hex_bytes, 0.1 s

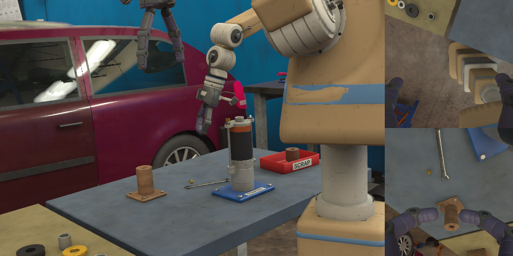R 0 300 1412, -34 94 -6, 16 0 -99, 25, tips 0 -21 130, 0 21 131. L -61 44 927, 0 100 0, 44 0 90, 126, tips 0 75 146, 0 -74 147. Base. Camera 470, -1 19 98, 100 7 0

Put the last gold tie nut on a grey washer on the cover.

82F7819087EB7897B3CC2800800800800800800800800800800800800000800800800800800800800800800
